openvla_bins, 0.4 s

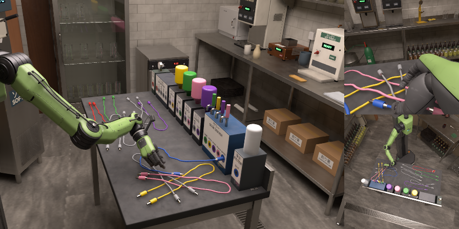R -39 206 1408, 61 75 26, 1 32 -95, 18, tips 15 24 124, 15 70 125, 6 43 74, -10 40 66. Base. Camera 845, 4 -90 -42

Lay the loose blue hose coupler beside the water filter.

132 127 128 129 130 129 45 128 128 128 128 128 128 128 128 128 128 128 128 128 128 128
